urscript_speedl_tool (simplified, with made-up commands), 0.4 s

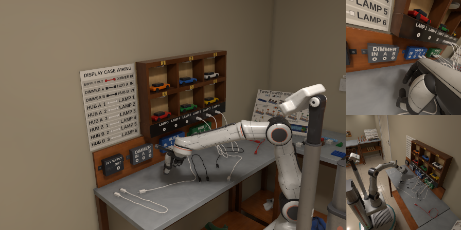R -68 774 1438, -33 93 16, 7 -14 99, 6, tips 24 47 155, 25 87 157, 9 61 105, -14 57 94, -30 56 84. Base. Camera 835, -1 31 95, 100 4 0

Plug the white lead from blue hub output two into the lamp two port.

speedl(in_tool([0.107, -0.183, 0.073, 0.55, 0.30, -0.58]), a=5)
rq_move(243)
set_thumb([0.000, 0.000, 0.000])
set_index([0.000, 0.000, 0.000])
set_middle([0.000, 0.000, 0.000])
set_ring([0.000, 0.000, 0.000])
set_little([0.000, 0.000, 0.000])
set_base([0.000, 0.000, 0.000])
